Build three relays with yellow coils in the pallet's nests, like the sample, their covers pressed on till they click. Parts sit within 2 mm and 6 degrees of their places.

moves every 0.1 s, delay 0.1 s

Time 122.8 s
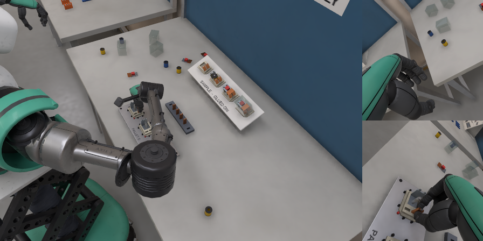C551 R462700428497600505455494589000t515536624i516556626m507545564r490542557l478541551e487633324 L351666511500600501418501443039t515480624i521426625m504426625r488425622l472423609e265620444

hold
Ri499504500m500499504r500500503l500500501
Rt500499500m500500504r500499504l501498506
Rm500500503l501498505
Rt500499500i500501500m500498504r500497504l501499502
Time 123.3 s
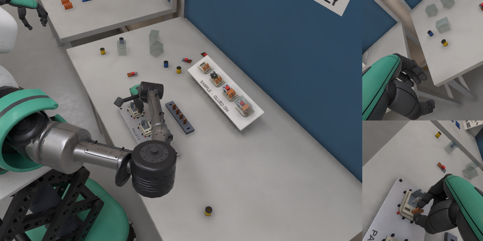C551 R462700428497600505455494589004t515534624i515561626m507544568r490541561l478539556e487633324 L351666511500600501418501443039t515480624i521426625m504426625r488425622l472423609e265620444

Rm499498505r500498504l500500502
R501493500
R501482500
R510475502m500501502r500501501l501500502
R524478506499499500500r500501501
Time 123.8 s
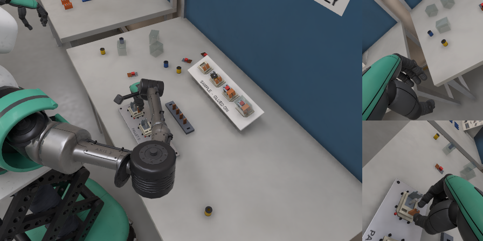C551 R464694429498600505455494589004t515533624i516561626m506543573r490540565l478539559e486632323 L351666511500600501418501443039t515480624i521426625m504426625r488425622l472423609e265620444

R539487510498498500500r500501501
R547496513497497499500r500500501
R552500514497497499500e506496524
R552499513497497498500
R544501511
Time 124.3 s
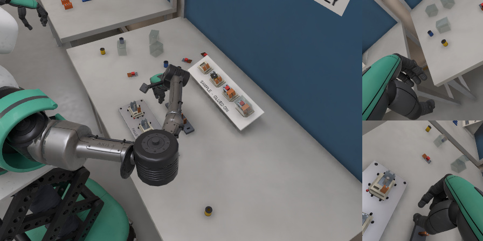C551 R488691435499600500450499587004t515533624i516561626m506543574r490540566l479539559e488631332 L351666511500600501418501443039t515480624i521426625m504426625r488425622l472423609e266621444

R530509508499499499500
R517516505
R507515502
R502509501500500499500
hold
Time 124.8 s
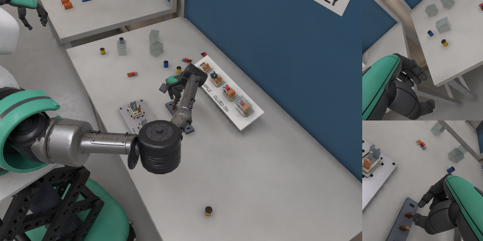C551 R495697437499600500449500586004t515533624i516561626m506543574r490540566l479539559e489633338 L351666511500600501418501443039t515480624i521426625m504426625r488425622l472423609e266621444

R500501500
hold
hold
R500506498
R501512496
R501515496
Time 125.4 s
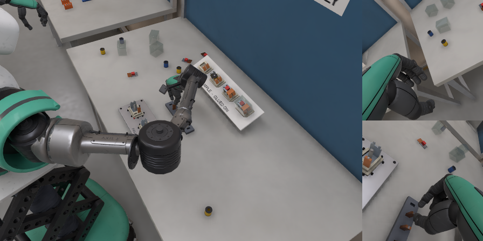C551 R495699436500600499449500586004t515533624i516561626m506543574r490540566l479539559e489634338 L351666511500600501418501443039t515480624i521426625m504426625r488425622l472423609e266621444

R501514499
R500509500
hold
hold
Rt500504500i501495500
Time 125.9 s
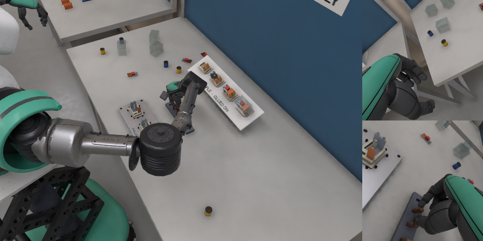C551 R495704436500600500449500586004t515533624i516561626m506543574r490540566l479539559e489635338 L351666511500600501418501443039t515480624i521426625m504426625r488425622l472423609e266621444

R500499500
Rt500504500i500496500
Rt500503499i500496499
Rt501507498i501492497m500500498r500501498l500500498
Rt499500500i500499500m500500501r500501500l500500501
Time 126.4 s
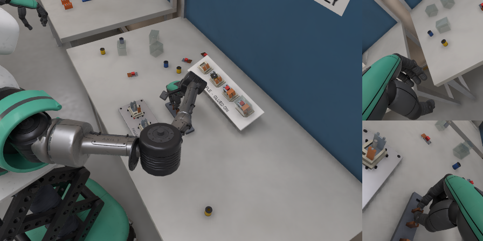C551 R495703436500600500449500586000t515538624i516555625m506543573r490540566l479539559e489635338 L351666511500600501418501443039t515480624i521426625m504426625r488425622l472423609e266621444

Rt500504499i501496499m500501500l501500500
Rt500508497i501492497m500500497r500500498l500500498
Rt502510497i502489496m500500497l501500497
Rt501509497m500500497r500500497
Rt501509497m500500497r500500497l501501498
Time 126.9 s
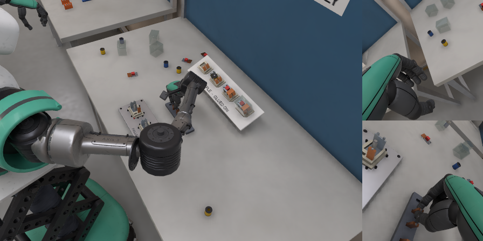C551 R495703436500600500449500586000t515538624i517554625m506544571r490540563l479539557e489635338 L351666511500600501418501443039t515480624i521426625m504426625r488425622l472423609e266621444

Rm500500497l500500498
Rm500500497r500500497l500500498
Rm500500497r500500497l500500498
R500497500
R500493500m500500497r500501497l500501498
